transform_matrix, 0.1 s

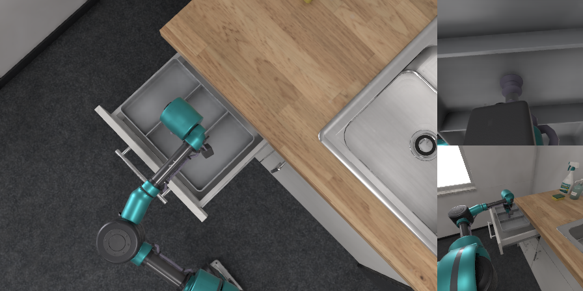R 472 -401 876, 1 -1 -100, 17 -99 2, 0. Camera 288 -334 2017, 8 -8 -99, -70 -72 0
matrix: 0.985 0.171 0.008 0.472 0.171 -0.985 -0.014 -0.401 0.005 0.015 -1.000 0.876; gripper: 0.000

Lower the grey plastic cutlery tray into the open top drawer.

matrix: 0.985 0.171 0.009 0.472 0.171 -0.985 -0.017 -0.401 0.006 0.019 -1.000 0.832
